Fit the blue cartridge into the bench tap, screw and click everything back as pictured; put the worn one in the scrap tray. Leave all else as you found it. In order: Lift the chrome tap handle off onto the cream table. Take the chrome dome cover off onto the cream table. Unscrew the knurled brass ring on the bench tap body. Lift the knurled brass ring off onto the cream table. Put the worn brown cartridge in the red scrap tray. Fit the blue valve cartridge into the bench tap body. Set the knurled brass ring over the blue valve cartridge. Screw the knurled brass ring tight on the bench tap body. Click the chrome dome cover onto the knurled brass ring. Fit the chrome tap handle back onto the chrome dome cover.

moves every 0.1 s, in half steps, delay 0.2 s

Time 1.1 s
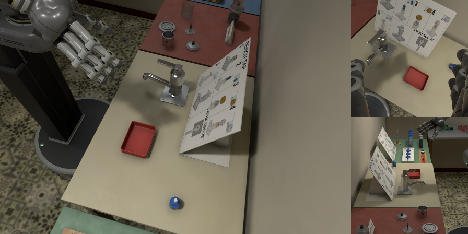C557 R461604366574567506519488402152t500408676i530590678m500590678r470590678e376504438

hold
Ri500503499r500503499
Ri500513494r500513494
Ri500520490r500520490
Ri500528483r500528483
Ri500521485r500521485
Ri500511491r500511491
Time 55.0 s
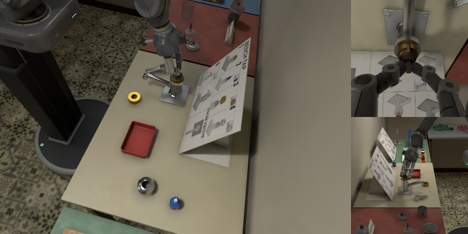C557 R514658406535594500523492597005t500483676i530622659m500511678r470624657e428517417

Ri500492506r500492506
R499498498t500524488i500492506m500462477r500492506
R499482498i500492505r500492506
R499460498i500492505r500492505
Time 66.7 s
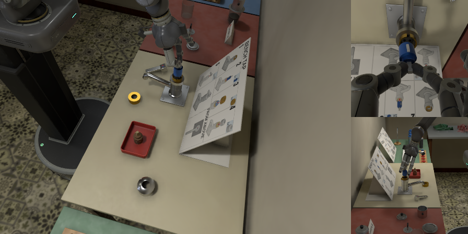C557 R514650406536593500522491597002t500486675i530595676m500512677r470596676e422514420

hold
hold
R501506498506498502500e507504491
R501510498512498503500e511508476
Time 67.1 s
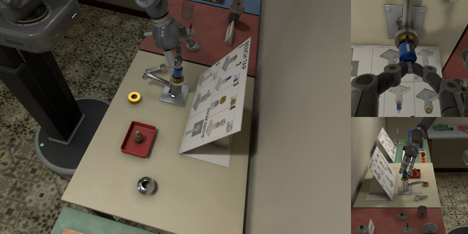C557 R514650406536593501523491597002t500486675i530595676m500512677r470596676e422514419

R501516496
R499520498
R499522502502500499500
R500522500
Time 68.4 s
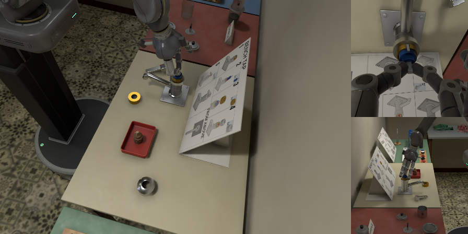C557 R514658406535593506522485596005t500486675i530595676m500513678r470595676e428517413

Rt500498500m500502500r500501500
Rt500497500m500502500
Rt500496500m500503500
R500496500t500490500i500514493m500509500r500514492
R500480500t500490500i500520489r500520488
R498466499t500496500i500520488m500504500r500520487
R487464496499498502500t500491500i500515489m500508500r500515489
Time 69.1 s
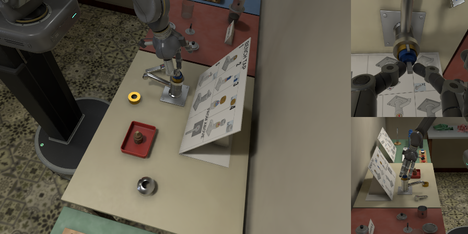C557 R514658406535594506522485596018t500479675i530602673m500520678r470603673e427517414

R471474494497492503500t500484500i500511491m500516500r500510492
R448494487491480508500t500481500m500519500r500507495
R426514481486468513500r500504497
R416528480485460516500t500492500i500502498
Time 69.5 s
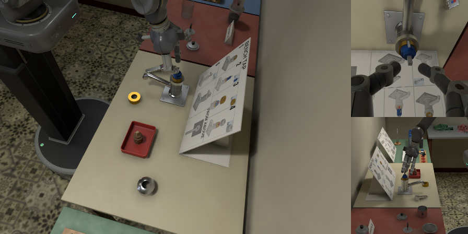C557 R509651405533594506517488598043t500466675i530622659m500532678r470622659e420513416

R416538480486456519500
R418548481488454519500
R420554481488454519500
R426558483490454520500
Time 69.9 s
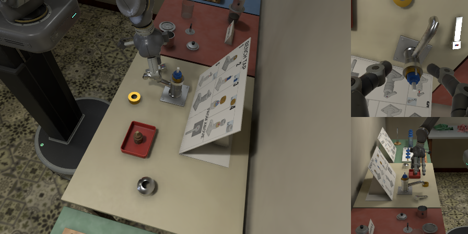C557 R490658400520598504487499599063t500456675i530624657m500542678r470625657e418513413

R434564485492456521500
R448570487493462517500e554530486
R461572491494470513500e560536488
R478558496497484510500e549534489
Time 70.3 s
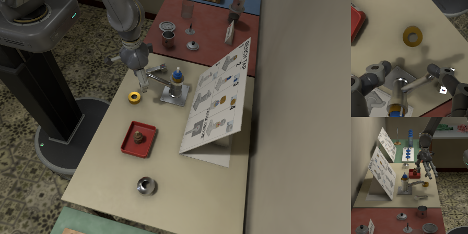C557 R474672396505600502453501588063t500456675i530624657m500542678r470624657e426518409

R494540498499496504500
R501520498
R500506500
hold
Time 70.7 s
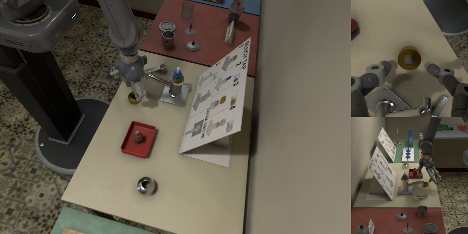C557 R470683395500600500444500583063t500456675i530624657m500542678r470624657e434523406

hold
R499516502
R499534502
R500538500
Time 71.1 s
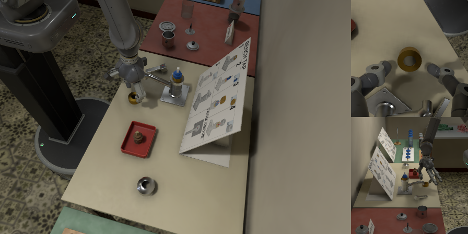C557 R470686396500600500444500583063t500456675i530624657m500542678r470624657e435524406

R500532500
R498518499
hold
hold
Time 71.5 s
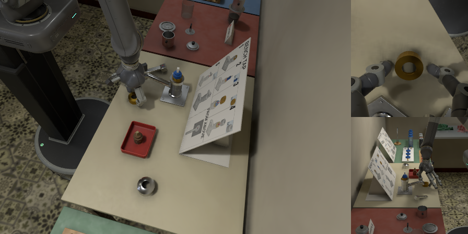C557 R470692396500600500444500583063t500456675i530624657m500542678r470624657e441529405

R500500500t500504500m500496500
R500502500t500512500m500488500
Rm500488500
Rt500503500i500499501m500495499
R500500500t500510497i500496504m500484495r500497502
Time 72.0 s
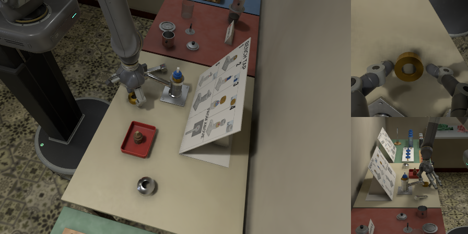C557 R470692396500600500444500583048t500463676i530624657m500534678r470624657e441529405

Rt500520494i500493506m500469489r500494505
Rt500526491i500493506m500462485r500493506
Ri500492506r500492506
Rt500527491i500492506m500462485r500492506
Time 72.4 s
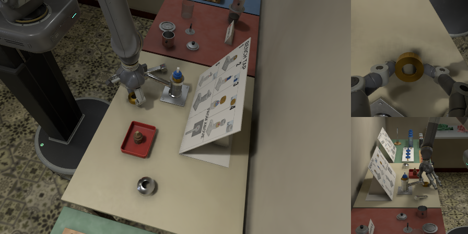C557 R470692396500600500444500583045t500464675i530620661m500532677r470620661e441529405

R500496500t500526492i500492506r500492506
R500482500i500492505r500492505
R502464501t500525492i500492505r500492505
R510438501500498500500i500492505m500463486r500494504
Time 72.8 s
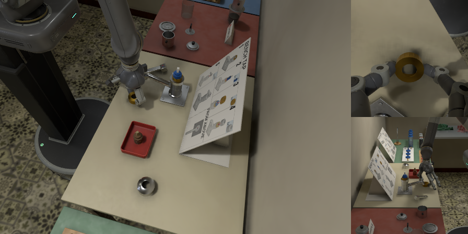C557 R470691396500600500444500583044t500465675i530611668m500532677r470611668e440528405

R519420506i500492504r500493504
R535414510500496500500
R551416512500494500500r500498501
R565422514500494500500i500496502r500498501e475480528
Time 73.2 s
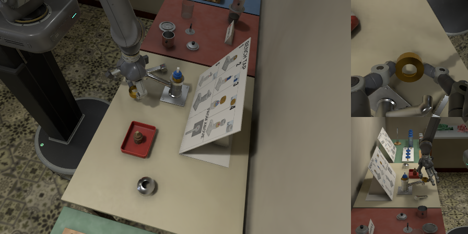C557 R473677396500600500443500582044t500465675i530600674m500532677r470602673e428519409

R570428516501494502500e491488524
R576434518501494502500
R580440517500496500500
R582448519500496500500
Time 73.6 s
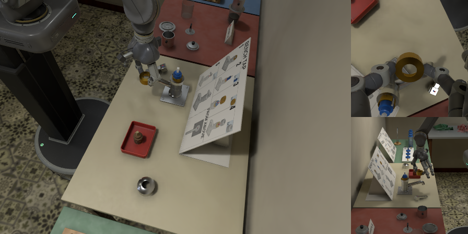C557 R490658400500600500439500579044t500465675i530596676m500532677r470599675e425516414

R586454521500494500500
R582468519
R570484516501496498500
R545506511
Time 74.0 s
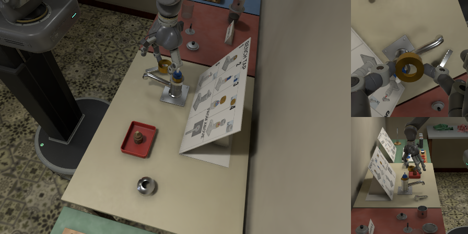C557 R508648405499600500436500577044t500465675i530595676m500532677r470599675e431519416

R520520504
R504516501
R500504500
hold
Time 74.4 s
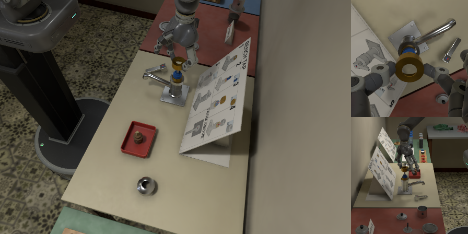C557 R514650406500600500435500576044t500465675i530595676m500532677r470599675e436522415

hold
R500508500
R500520500
R498536499
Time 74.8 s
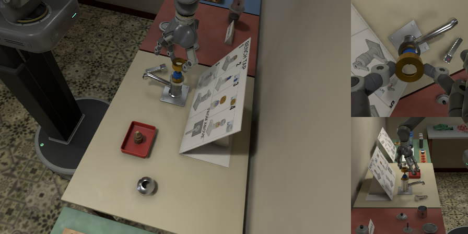C557 R515650406500600500435500576044t500465675i530595676m500532677r470599675e436522415

R498546499
R500540500
R500528500
R500522500
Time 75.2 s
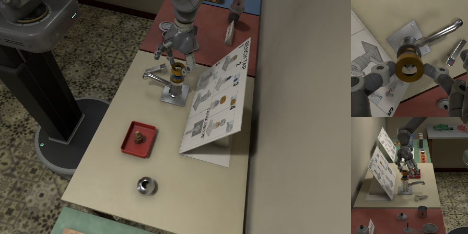C557 R514659406500600500436500576044t500465675i530595676m500532677r470599675e440526414

R500520500500508500500
R500512500500550500500
R500504500500592500500
R500502500500610500500e511500543
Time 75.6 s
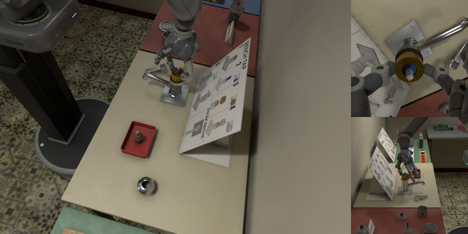C557 R514664406500600500449500586044t500465675i530595676m500532677r470599675e442527414

R500502500500614500500
R500502500500614500500
R500502500500614500500
R500502500499614502500
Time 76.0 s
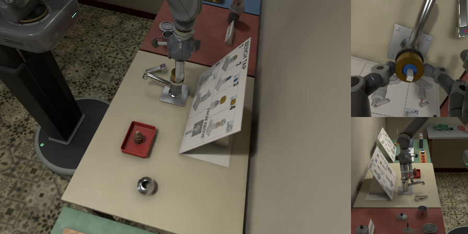C557 R514664406500600500532500595044t500465675i530595676m500532677r470599675e444527423

R500502500499612502500
R500502500500612500500
R500502500500612500500e509510548
R500502500500614500500
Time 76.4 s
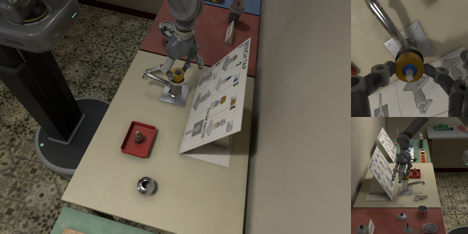C557 R514664406500600500593500536044t500465675i530595676m500532677r470599675e446528431

R500502500500614500500
R500502500500612500500
R500502500500612500500
R500504500499614502500
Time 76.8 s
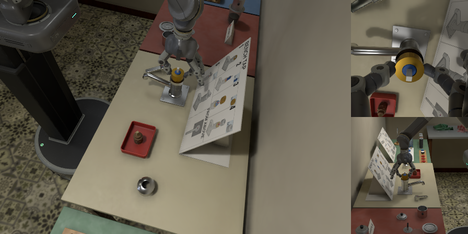C557 R514664406500600500592500461044t500465675i530595676m500532677r470599675e448531441

R500502500499614502500e514526554
R500502500500612500500
R500504500500612500500
R500502500500614500500
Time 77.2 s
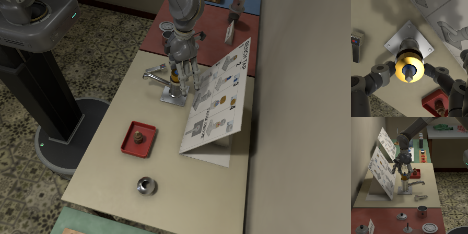C557 R515664406500600500519500402044t500465675i530595676m500532677r470599675e450536452

R500502500500614500500e513540556
R500504500500612500500
R500502500500612500500
R500502500500612500500
